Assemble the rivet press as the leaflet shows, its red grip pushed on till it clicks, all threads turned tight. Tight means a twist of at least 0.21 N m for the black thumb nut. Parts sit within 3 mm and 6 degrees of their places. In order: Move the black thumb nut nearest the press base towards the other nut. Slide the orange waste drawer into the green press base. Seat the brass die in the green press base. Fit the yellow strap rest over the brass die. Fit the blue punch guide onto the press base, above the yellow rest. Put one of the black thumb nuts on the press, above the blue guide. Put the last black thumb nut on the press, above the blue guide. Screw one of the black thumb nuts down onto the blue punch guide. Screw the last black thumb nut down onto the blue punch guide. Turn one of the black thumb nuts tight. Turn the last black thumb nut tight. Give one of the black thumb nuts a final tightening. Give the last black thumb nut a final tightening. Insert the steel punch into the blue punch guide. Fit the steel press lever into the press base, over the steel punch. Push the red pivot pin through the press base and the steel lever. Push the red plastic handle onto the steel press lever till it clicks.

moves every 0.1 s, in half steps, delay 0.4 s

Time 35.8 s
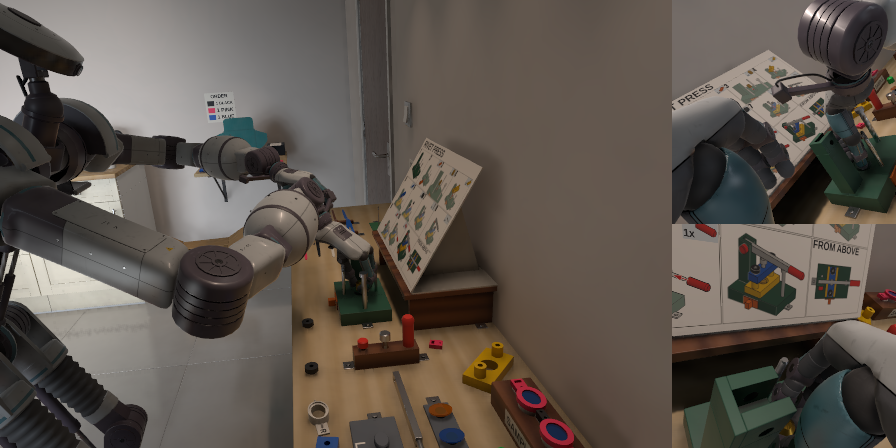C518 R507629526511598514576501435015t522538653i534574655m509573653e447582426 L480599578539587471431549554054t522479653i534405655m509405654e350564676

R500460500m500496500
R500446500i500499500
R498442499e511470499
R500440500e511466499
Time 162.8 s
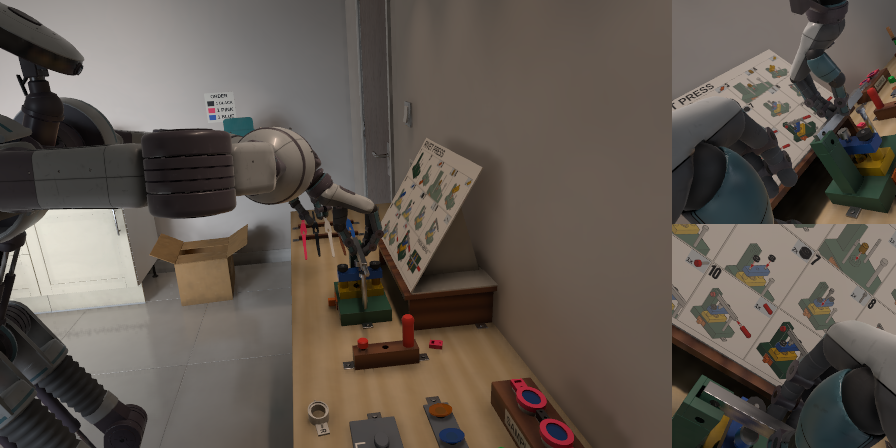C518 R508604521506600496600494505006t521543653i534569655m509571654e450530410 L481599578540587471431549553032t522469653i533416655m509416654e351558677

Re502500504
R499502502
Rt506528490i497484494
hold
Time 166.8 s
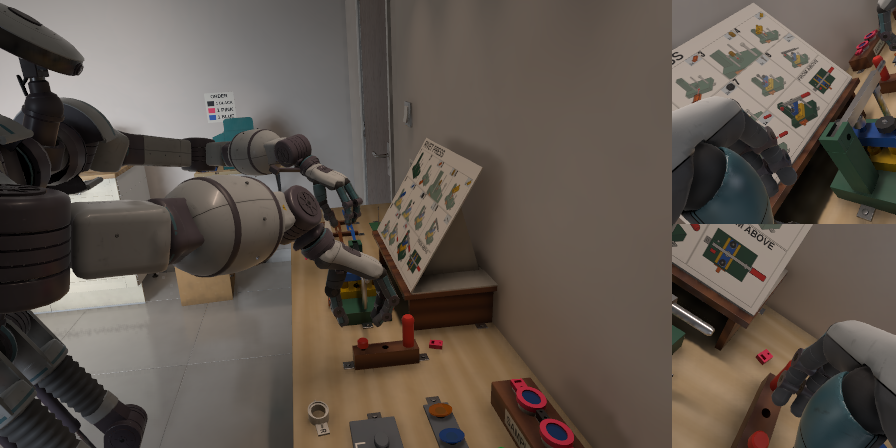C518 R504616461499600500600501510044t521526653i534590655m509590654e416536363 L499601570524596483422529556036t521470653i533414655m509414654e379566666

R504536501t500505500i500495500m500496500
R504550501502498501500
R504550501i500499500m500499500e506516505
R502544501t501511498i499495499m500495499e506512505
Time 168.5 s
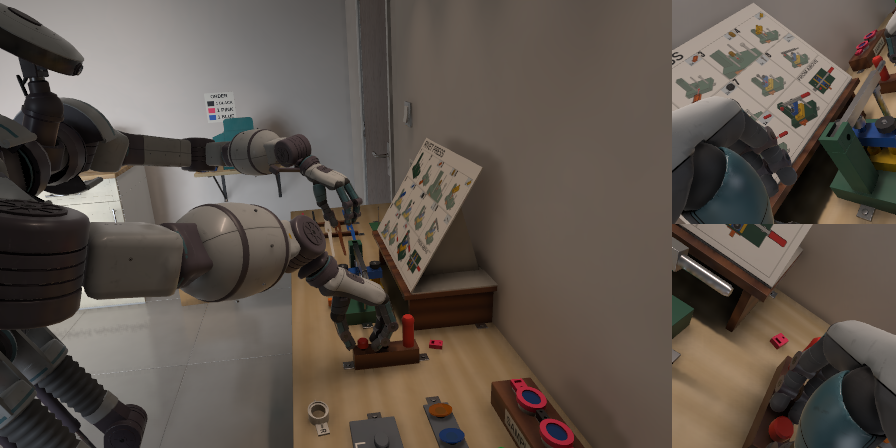C518 R505630461499600500599501511026t521535653i534582654m509581654e418541365 L499601570524596483422529556036t521470653i533414655m509414654e379566666

Rt500503500i500496500m500495500
Rt500499500i500496500m500495500
Rt499500500i500501500m500499499
Rt501507498i499499499m500497498
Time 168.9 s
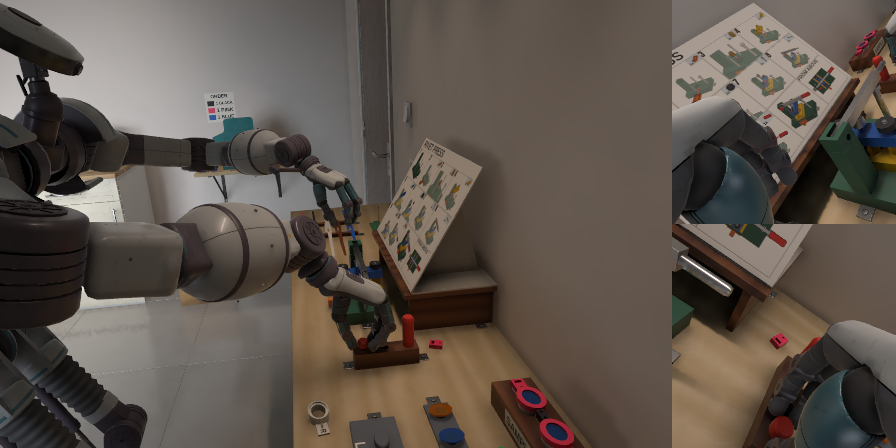C518 R505630461499600500599501511017t521538653i534577654m509575655e418541365 L499601570524596483422529556036t521470653i533414655m509414654e379566666

Rt501515496i499496498m500496497
Rt502518495i499492498m499493497
R500494500
R500472500i498491497
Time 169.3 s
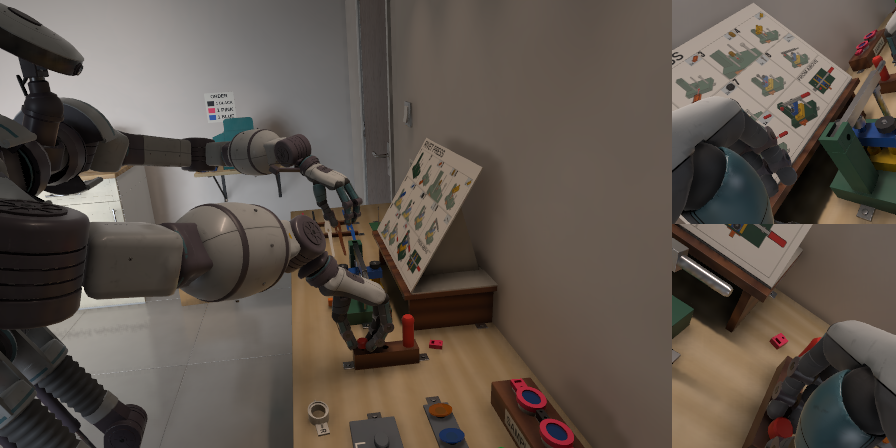C518 R505630461499600500599501511015t521537653i534575654m509571655e418541365 L499601570524596483422529556036t521470653i533414655m509414654e379566666

R497448503498498499500t500509498i498493498m500496499
R487436515491490492500
R473442532480482486500e508472506
R460458550473470479500t500510497e520474520
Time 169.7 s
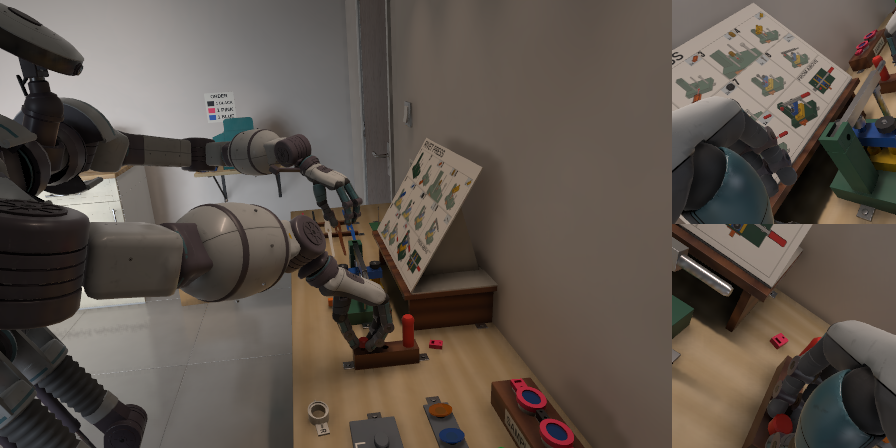C518 R505629461499600500599501511010t522542652i534575655m508570654e417541365 L499601570524596483422529556036t521470653i533414655m509414654e379566666

R452476562465462476500
R447490565461460475500t501512496i499492497m500496498
R447488565461460472500t500510497m500497498
R445490564461460472500t500512496m500496498e542490544
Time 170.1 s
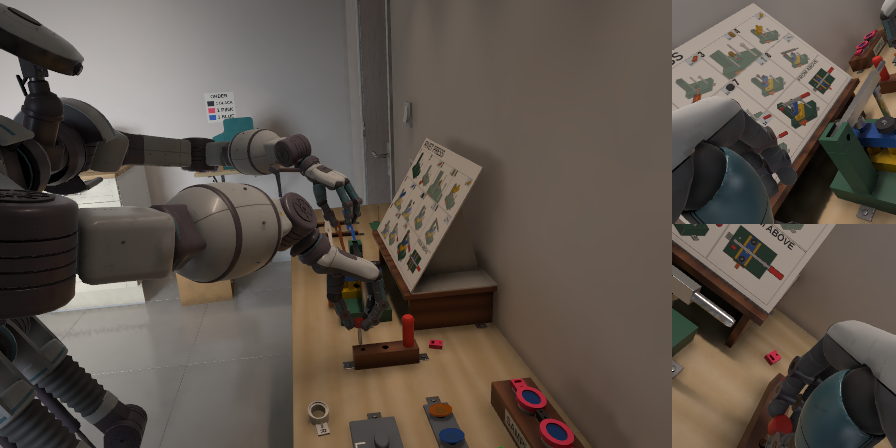C518 R502616465507599492598495520011t522541653i533575655m508570654e419535366 L499600570524596483422529556036t521470653i533414655m509414654e379566666

R444490563461460472500t501514496i498491497m500495498e543486548
R447490562462460473500t501515495e544486553
R447492562461460475500t501512496i498492497m500496498e544490556
R452496562461460475500t500510497i499493498m500497499e546490563
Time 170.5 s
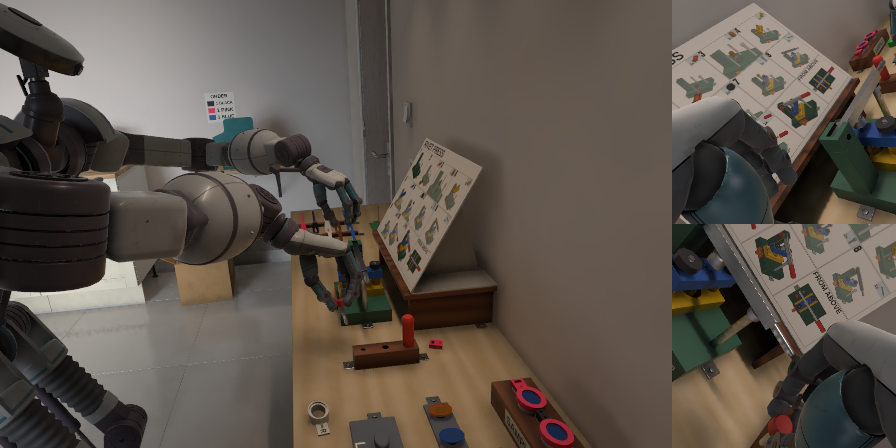C518 R492613478531590470586486550011t522541653i534575654m508570654e426534373 L499601570523596483422529556036t521470653i533414655m509414654e379566666

R460498563461458472500t500509498e547488569
R468502565461458472500e546490573
R474500567462460473500e544484577
R483504569462460473500e542482580
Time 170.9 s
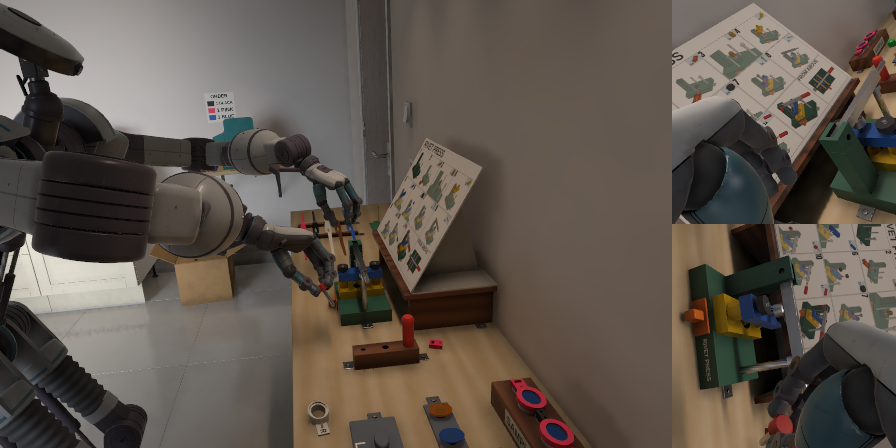C518 R482610491558571461564489576011t522541652i533575654m509570654e436532385 L499600570524596483422529556036t521470653i533414655m509414654e379566666

R490510570461460475500e534504571
R497508571462460473500e527514557
R498512570462460473500t501511497e522522545
R498510570462458473500t501513496i498492497m500496498e516522540
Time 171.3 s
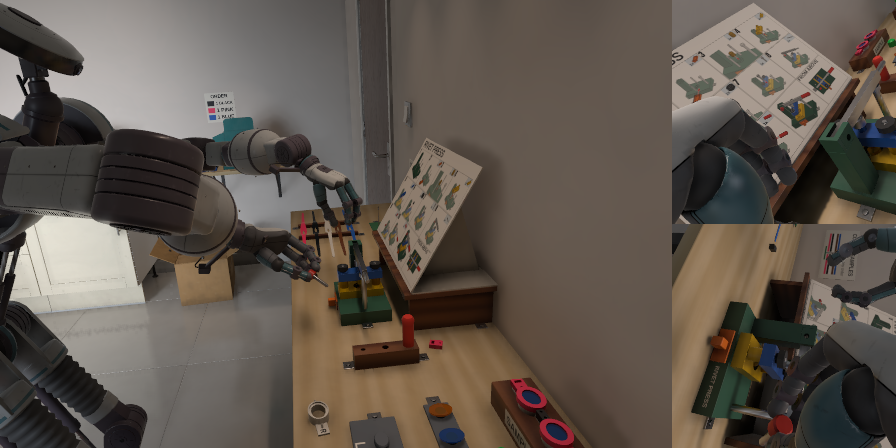C518 R477609505582546466537503593011t521541653i534575654m509570654e446529401 L499600570524596483422529556036t521470653i533414655m509414654e379566666

R503508568462460473500t501514495i498491497e511528530
R509510566464462474500t501515495m500495497e510520525
R520510559467464477500e506516518
R533510541478476486500m500495498e503502505
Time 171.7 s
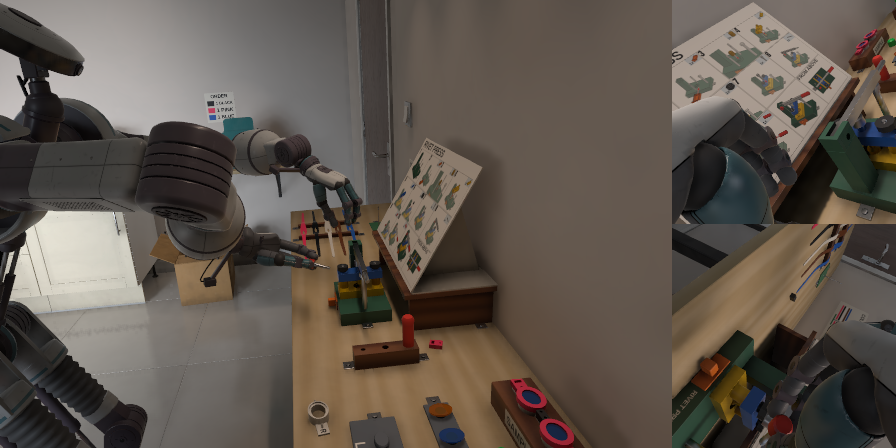C518 R476610521596520483512525596011t521541653i534575654m509570654e451533412 L499601570523596483422529556036t521470653i533414655m509414654e379566666

R541508519491488495500e499500502
R530504505e498496496
R511502499e498498499
Rt500509498i499493498m500497499
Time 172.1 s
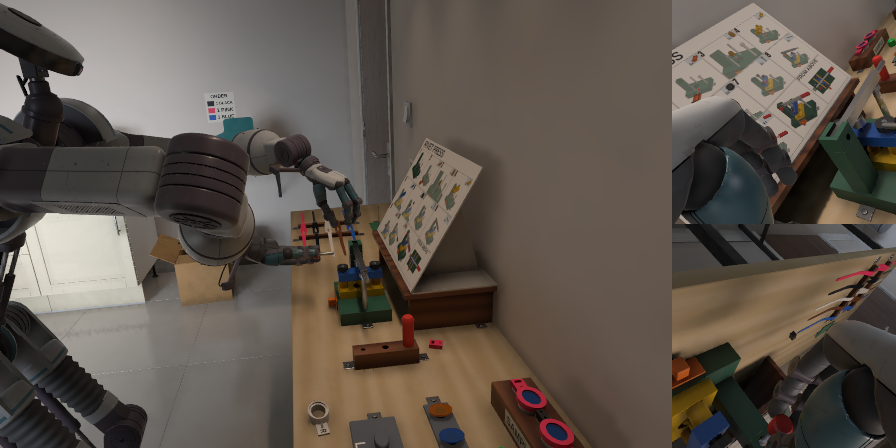C518 R480611535600501506494548587010t522542652i534575654m509570654e453536416 L499601570524596483422529556036t521470653i533414655m509414654e379566666

hold
R500500500
R507496501500500506500
R514492502498500512500
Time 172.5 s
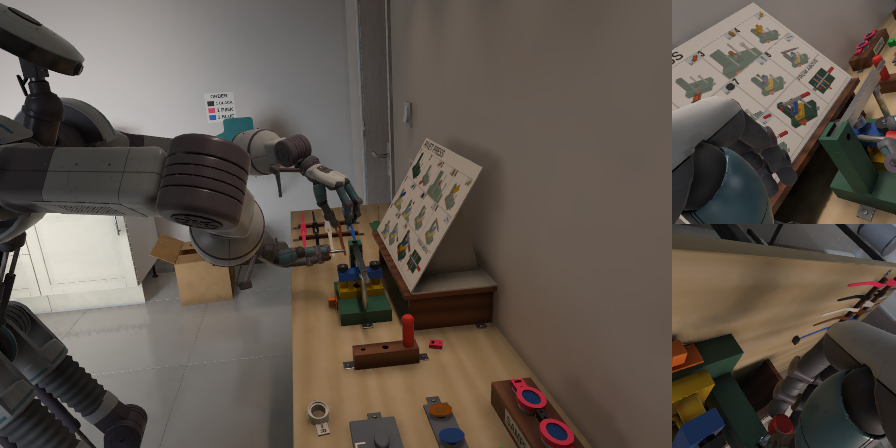C518 R484611537600500509492550586010t522542652i534575654m509570654e452536416 L499600570524596483422529556036t521470653i533414655m509414654e379566666

R516492503498500512500t500510497
R516494503499500507500
R514498502m500497499
R514498502
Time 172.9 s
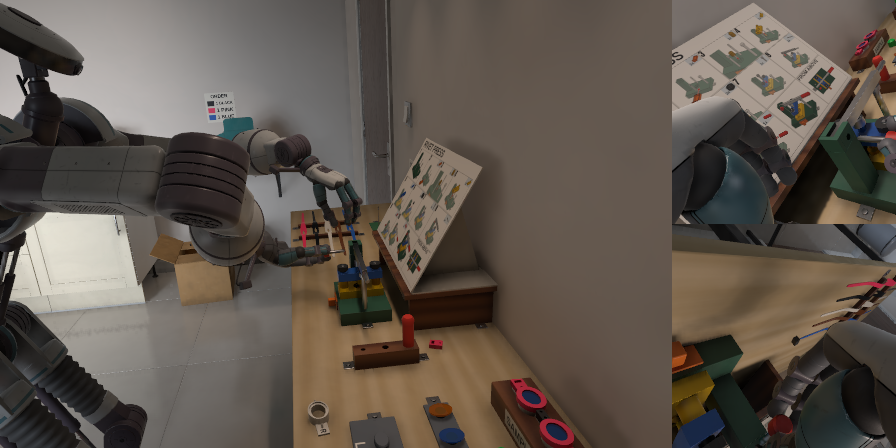C518 R485611537600503509491550586011t521541653i534575654m509570654e452533416 L499601570524596483422529556036t521470653i533414655m509414654e379566666

Rt501510497i498492498
R511500499t501512496i498491497m500496498
Rt502514496m499495498
Ri498490497
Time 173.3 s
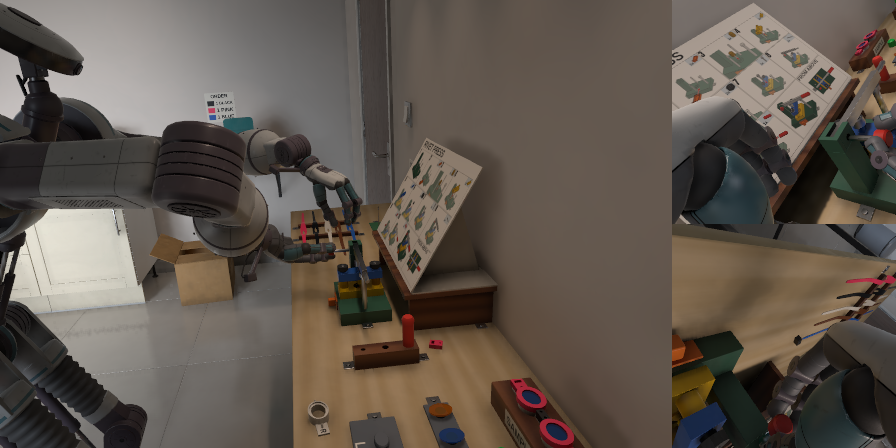C518 R488611537599507509489550586011t521542653i534575654m509571654e452531415 L499600570524596483422529556036t521470653i533414655m509414654e379566666

R508500499
R501502498500498494500
R493504499501494490500
R493504499
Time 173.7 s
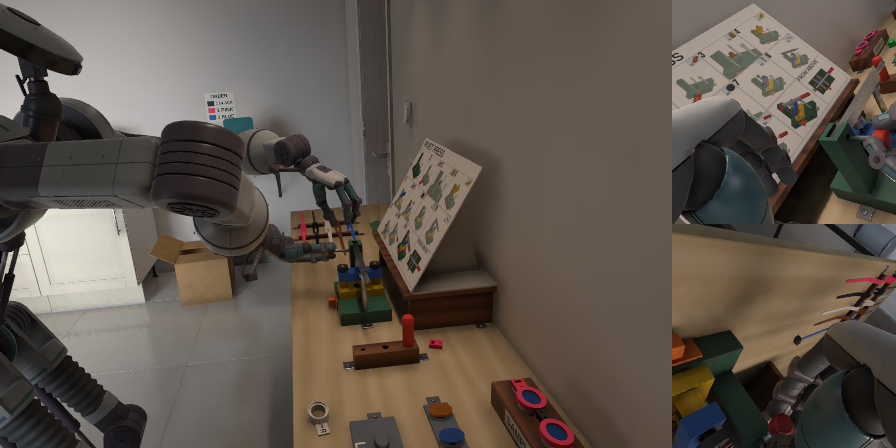C518 R488610537599508509488550586010t521541652i534574654m509570654e452531415 L499600570524596483422529556036t521470653i533414655m509414654e379566666

Rt501509497i498493497m501498499
R498498499501500498500
hold
hold
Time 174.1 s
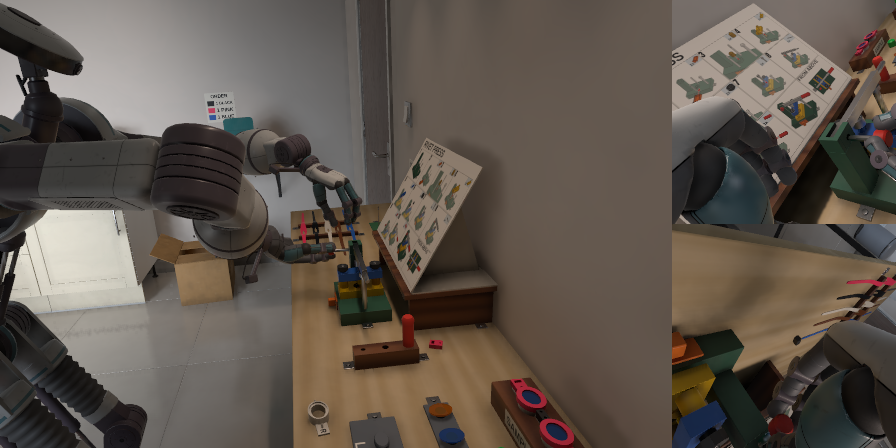C518 R487611537599504511488550586010t521542653i534575655m508570654e452534414 L499601570524596483422529556036t521470653i533414655m509414654e379566666

R504500501e502490504
R510500501499498502500e500488503
R512498502e500490500
R510500501
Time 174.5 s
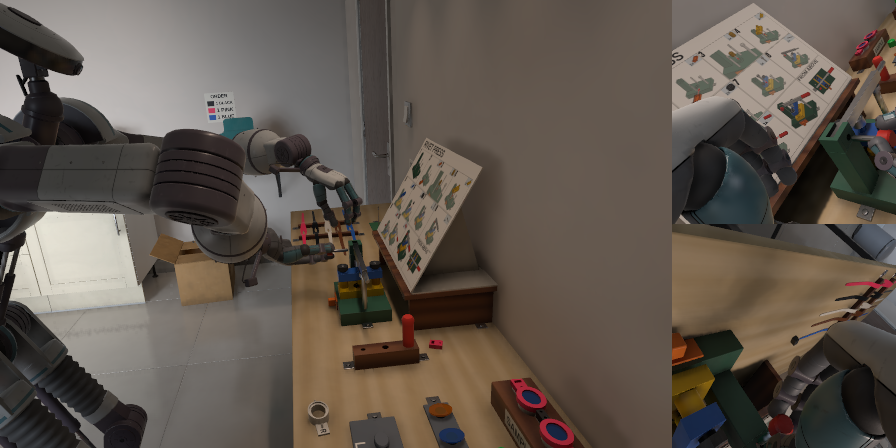C518 R487611537599503512489550586011t521541652i533575654m509570654e452534414 L499600570524596483422529556036t521470653i533414655m509414654e379566666

R507500501
hold
hold
hold
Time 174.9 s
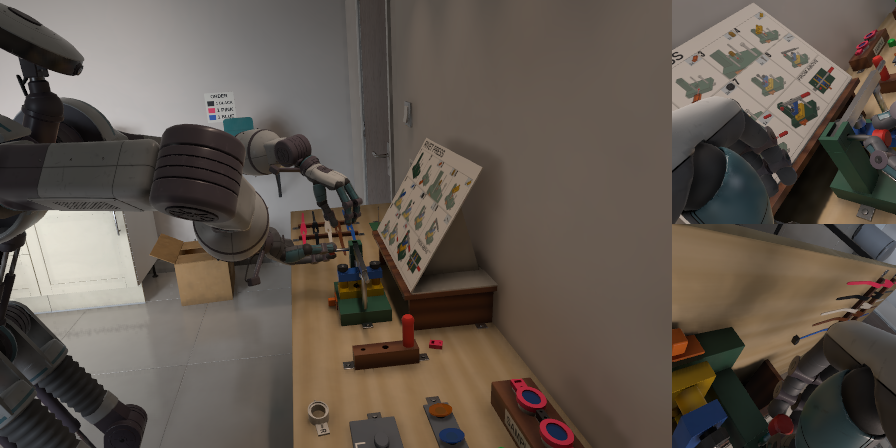C518 R489611537599503512488550586011t521541652i533575654m509570654e452532414 L499601570524596483422529556036t521470653i533414655m509414654e379566666

R510500501
R520500501
R526500501
R524500502
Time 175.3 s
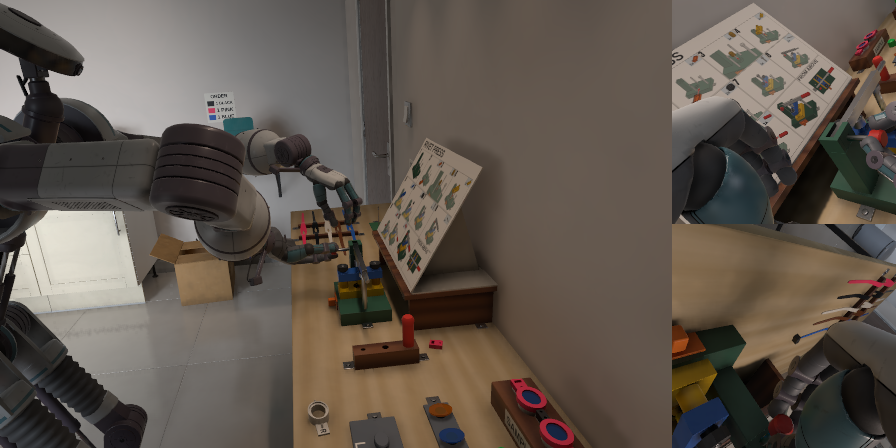C518 R489611537599503512488550586011t521541652i533575654m509570654e452532414 L499601570524596483422529556036t521470653i533414655m509414654e379566666

R524500502
R523500504e502492507
R514500502
hold
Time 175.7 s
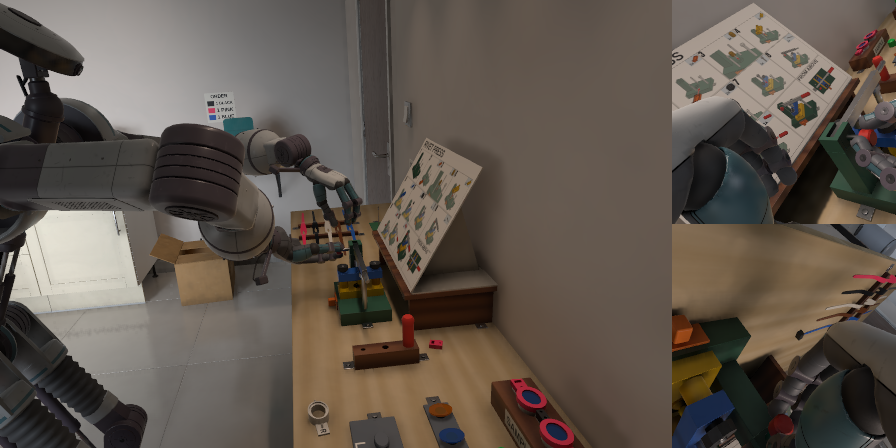C518 R494611538599503512488550586011t521541652i533575654m509570654e452532414 L499601570524596483422529556036t521470653i533414655m509414654e379566666

Rt502512497i499492498
Rt503514496i499491497m499497499
Rt502511497i499493498m500498499
Rt500504499i499498499m500499500
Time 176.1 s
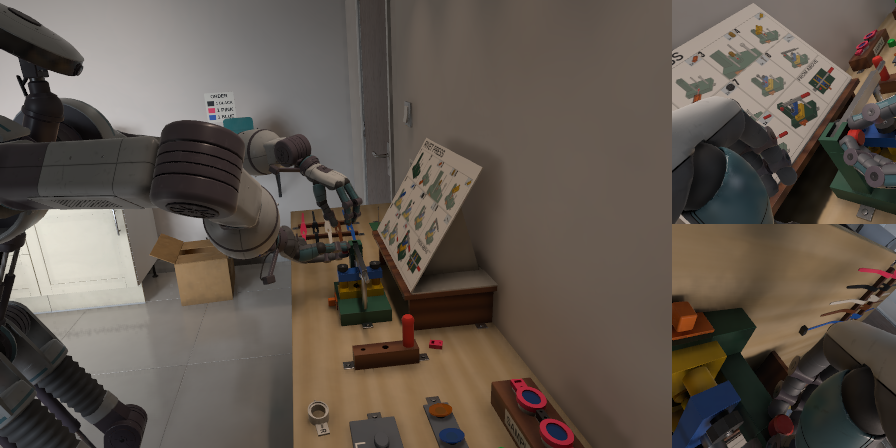C518 R497611538599503513487550586011t521541652i534574654m509570654e452531415 L499600570524596483422529556036t521470653i533414655m509414654e379566666

Rt500499500i499501500m501500500
Rm500501500
Rt500499500i500501500m500502500
Rt500499500i500502500
Rt500497500i500504500m500504500
Rt500495500i500507500m500509500
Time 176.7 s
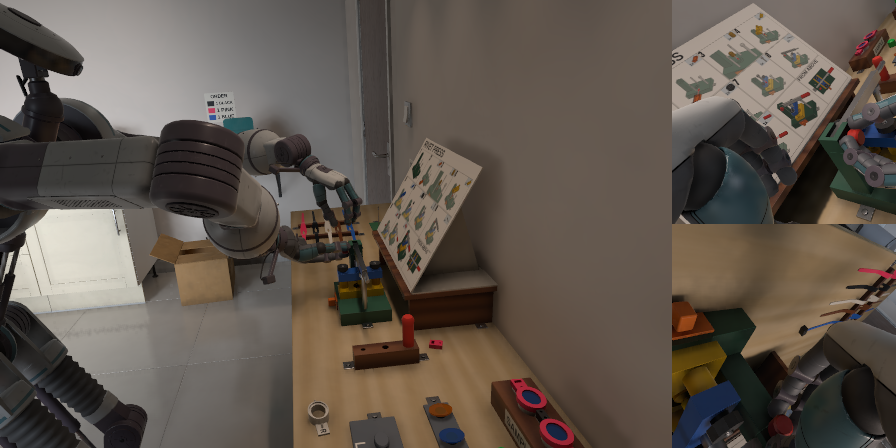C518 R497611538599504513487550586014t521539653i533575654m509570654e452531414 L499600570524596483422529556036t521470653i533414655m509414654e379566666

Rt500494500i500508501m500513501
Rt500497500i501508501m500512501
R499500502t500500501i501507501m500505501
R486502498m500499500
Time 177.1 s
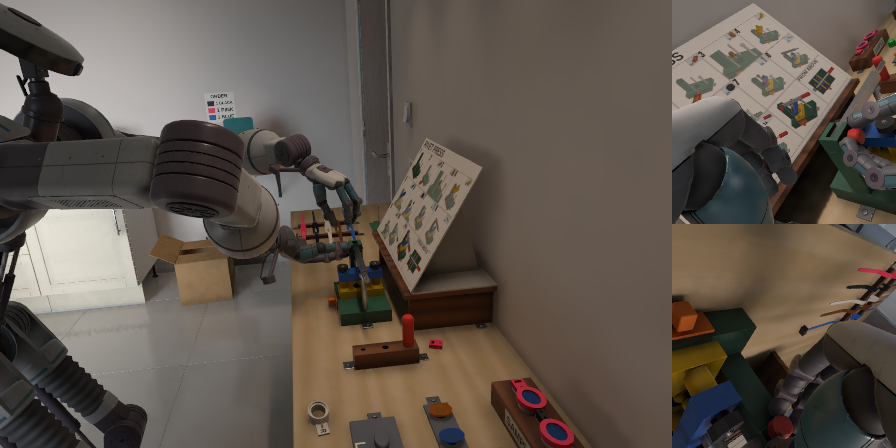C518 R497611538599504513487550586020t521536653i533578654m509574653e452531414 L499600570524596483422529556036t521470653i533414655m509414654e379566666

R472502499i500502500m500497500
R468506507i500497500
R474512518i500495500
R488518524
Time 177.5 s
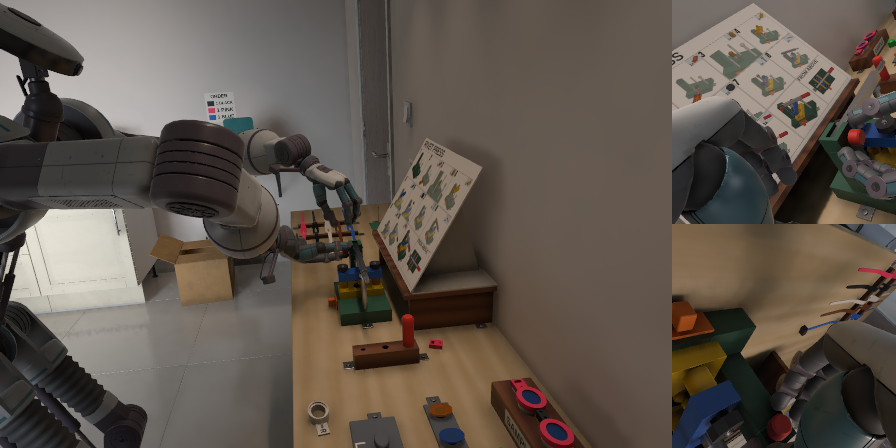C518 R496611538599504512487550586031t521533653i534586655m509584654e452531414 L499601570524596483422529556036t521470653i533414655m509414654e379566666

R499516526e509510529
R510510516
R510504506
R506500500
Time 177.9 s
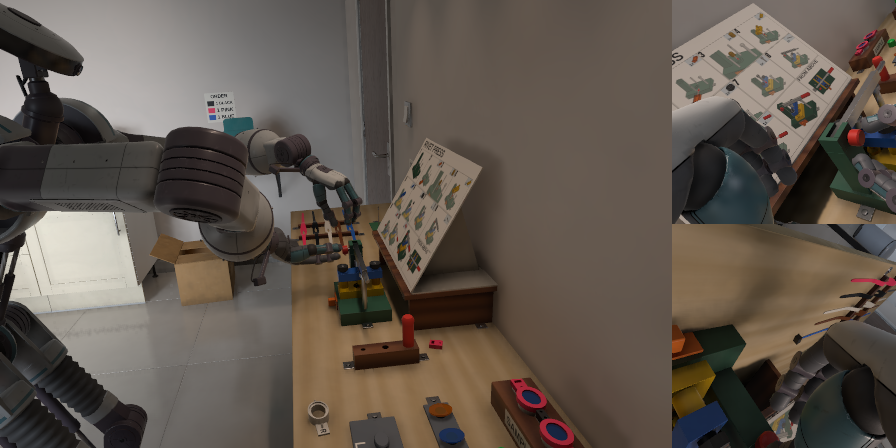C518 R490613541599504513487550586028t521534654i534582655m509582654e453535417 L499600570524596483422529556036t521470653i533414655m509414654e379566666

R506498500t501501499
hold
hold
R477492496502502501500t501498500i500502500m500502500
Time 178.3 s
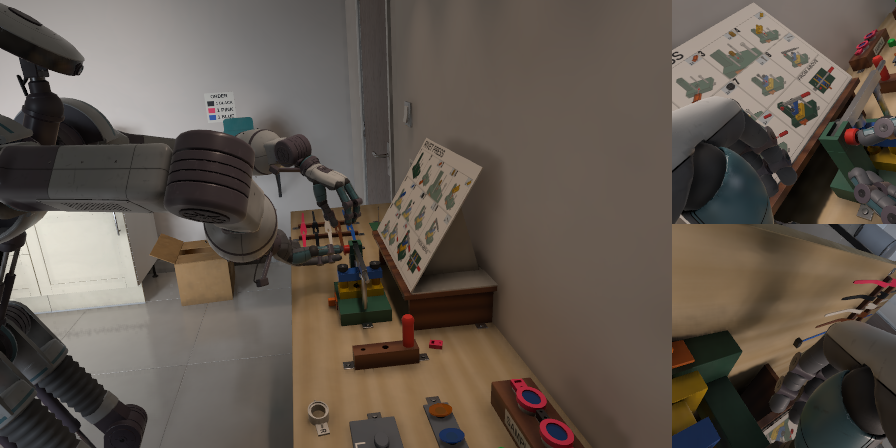C518 R492614543599503512488550586027t521534654i534582655m509582654e454535420 L499601570524596483422529556036t521470653i533414655m509414654e379566666

R455480491505506504500t501493500i500506500m500505500e498492493
R465456476515518516500t500491500i500509500m500509500e492484475
R498436459528530526500t500491500i500509500m500509500e484480457 L498498496
R527440441532538533500 L495500475498494496500
R543452429535542533500t500497500 L493496452497488492500
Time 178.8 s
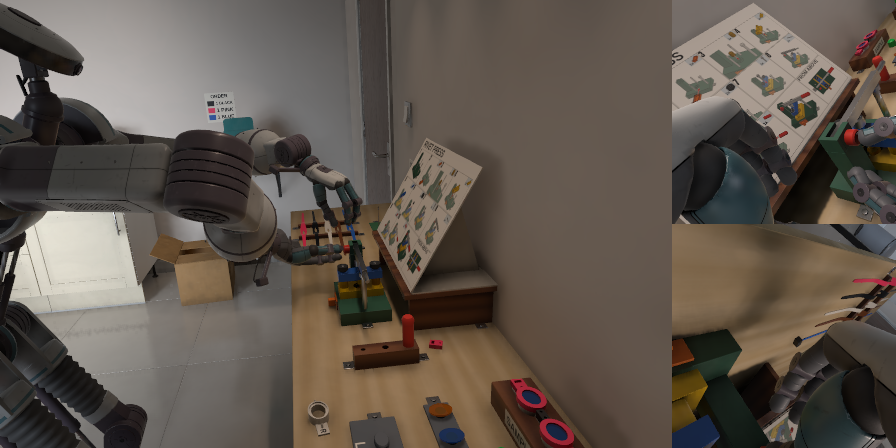C518 R489613542599504511488549586029t522534653i534583655m509583654e454535419 L499601570523596483422529556036t521470653i533414655m509414654e379566666

R549464421537542534500e467500425 L489498427495484488500
R552466418537542534500e466490426 L487494413495480485500
R554462418537542534500 L485492406494478482500
R553468416535542535500 L484494405493476481500
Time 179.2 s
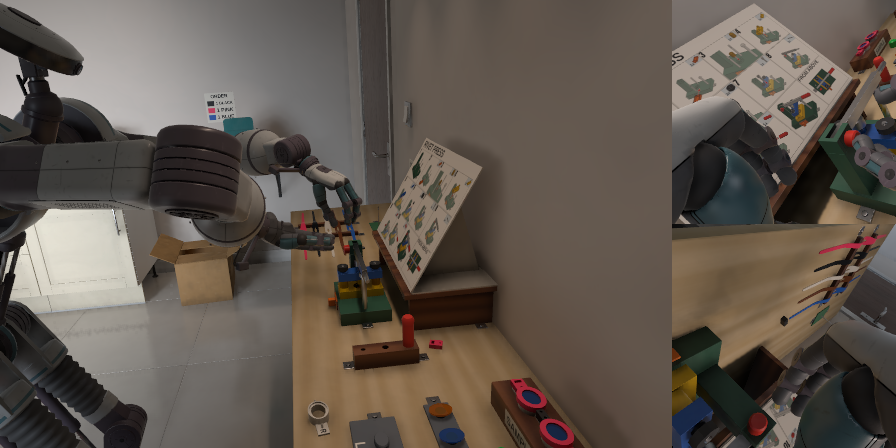C518 R490602532597523492501531595048t522524653i534592655m509592654e449532407 L499600567526595483421531554036t521470653i533414655m509414654e380568665

R556472416537542534500e461492438 L487492407491476482500e535580440
R554482415537542534500 L487496413493478484500e537576435
R557492415535542533500 L490494428496482486500
R556504413534540534500 L492500448498488490500
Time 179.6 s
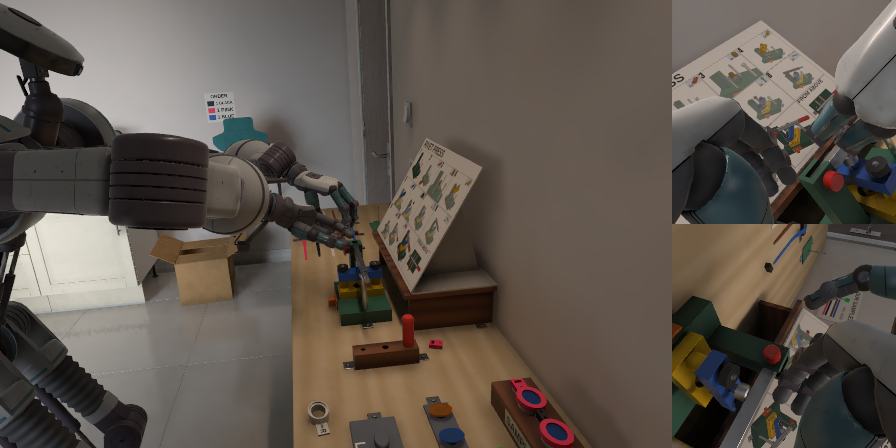C518 R500596514582551473526508596049t522523653i534593655m509593654e441530392 L496599549538591483419542540036t521470653i533414655m509414654e385582657

R557510412535540535500e465510455 L496498473498494493500
R555514411537542534500e467508459
R555518411535542533500e470510464 L498500499500500500500
R554520412535540533500e475514471
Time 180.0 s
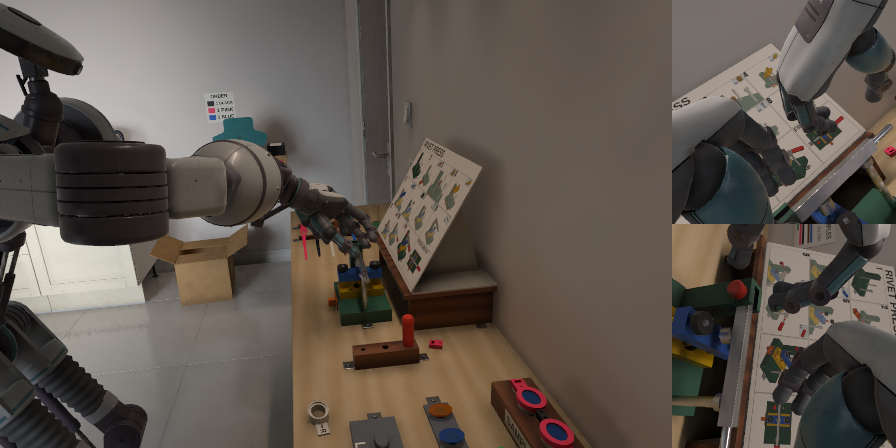C518 R510595496556576469554494584049t522523653i534593655m509593654e433531381 L494597533550585485419552526036t522470653i533414655m509414654e392595645

R552528418535540533500e481516479
R544538427532538530500e488520487
R534538448526530525500
R520538467518522518500
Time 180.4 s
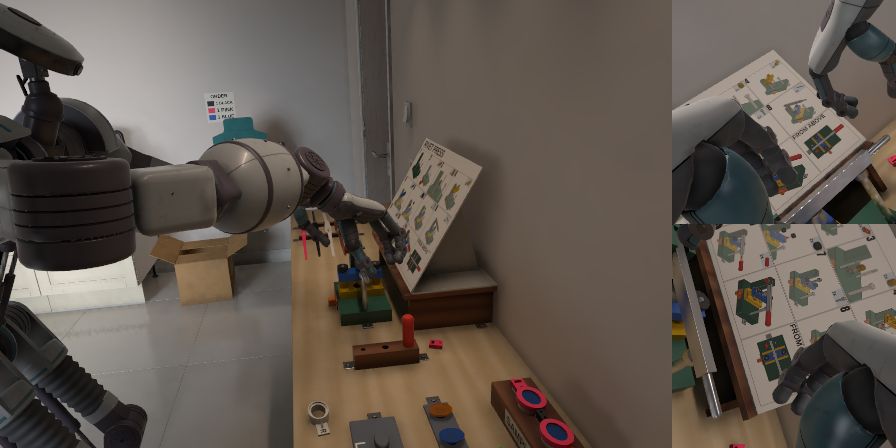C518 R520599477526594479578492562049t522523653i534593655m509593654e427533373 L494597531552584486419554524036t522470653i533414655m509414654e392596644

R507524485511514509500
hold
R500498500
hold
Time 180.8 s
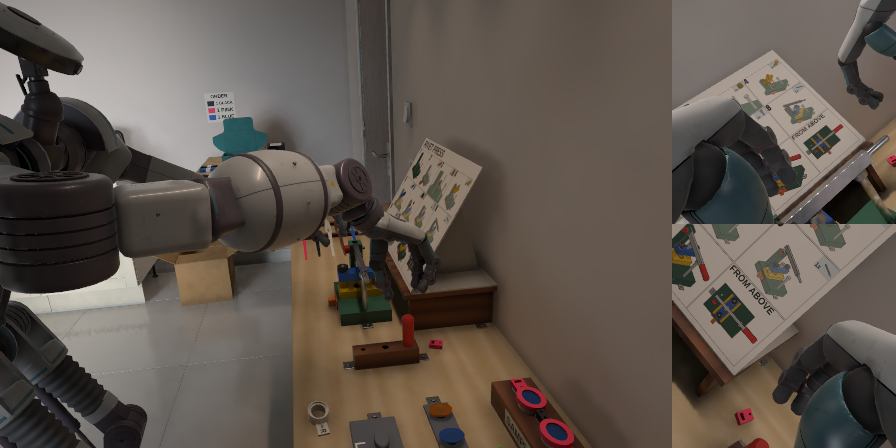C518 R528607464502600497592499539049t522523653i534593655m509593654e425537371 L494597530552584486419554524036t522470653i533414655m509414654e392596644

hold
hold
L501502498
hold
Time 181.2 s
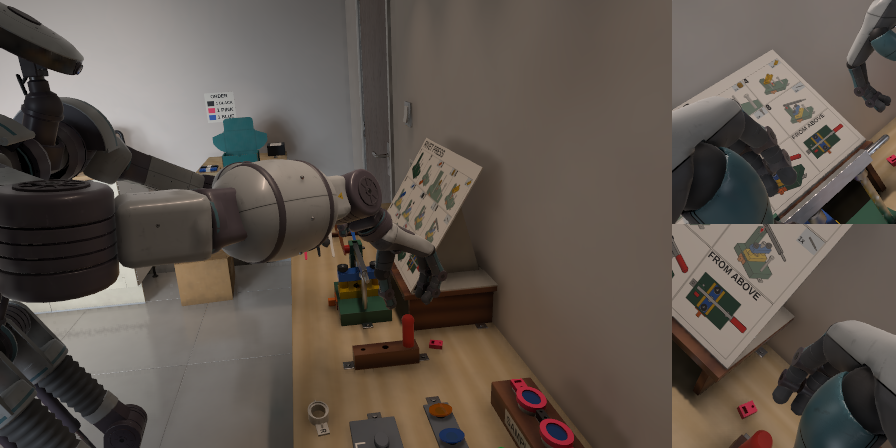C518 R528609463500600500594500535049t522523653i534593655m509593654e424538371 L494597530552584486419554524036t522470653i533414655m509414654e392596644

hold
hold
R500520500t500504500i500496500m500497500
R502540501500500503500t500505500i500495500m500495500
R502556501i500495500
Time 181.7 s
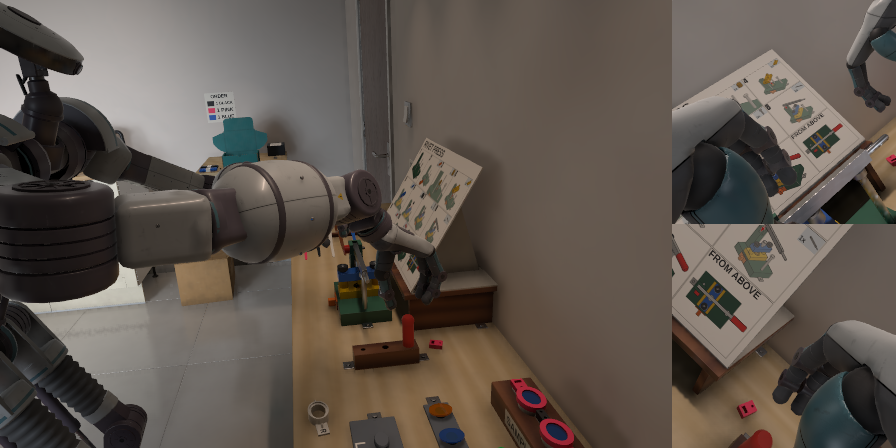C518 R528609463500600500594500535049t522523653i534593655m509593654e424538371 L494597530552584486419554524036t522470653i533414655m509414654e392596644

R502558501t500504500i500496500m500496500e505518504
R500552500t500501500i500499500m500499500e503514503
R500538500t500507499i499497499m500497499 L500500500
R500516500t500501500i500499500m500499500
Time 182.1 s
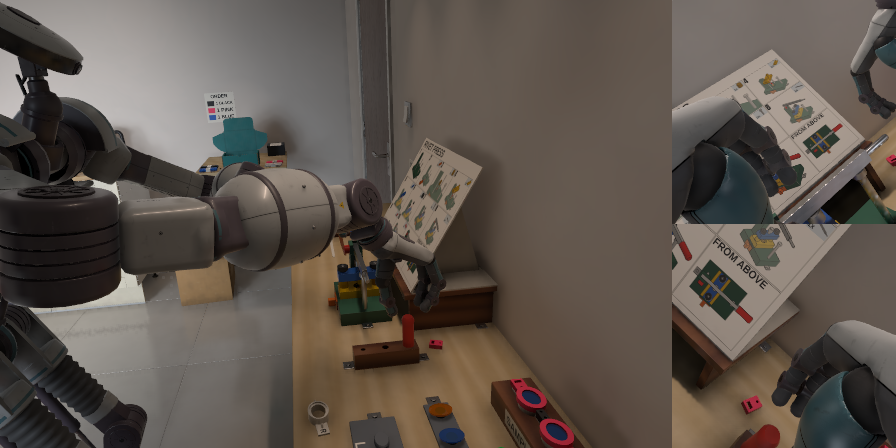C518 R528615464499600500594501535040t522528653i534588655m509589654e425541372 L494598530552584486419554524036t522470653i533414655m509414654e392596644

Rt500502500i500498500m500498500
Rt500507499i500495500m500496500
Rt500499500i500501500m500500501
Ri500500501m500500501
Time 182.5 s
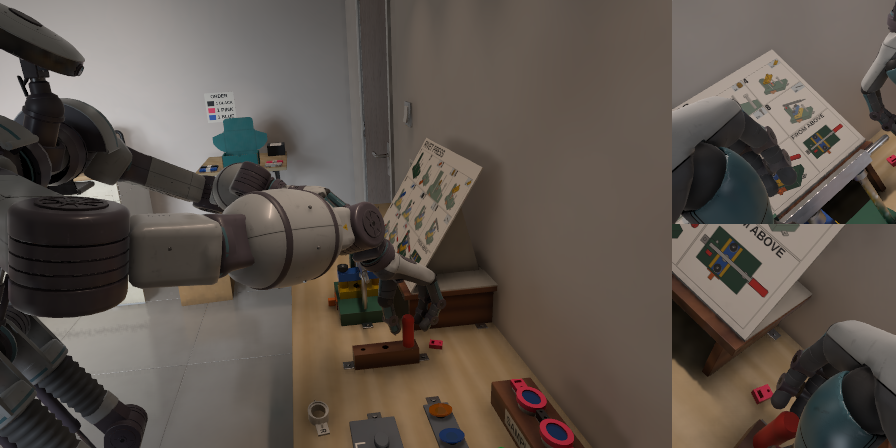C518 R528624464499600500594501535033t522532652i533585654m509586654e426543373 L494597530552584486419554524036t522470653i533414655m509414654e392597644

Rt499500501i500498500m500497500
Ri500495500m500494500
Ri500494500
Rt500504500i500495500m500495500
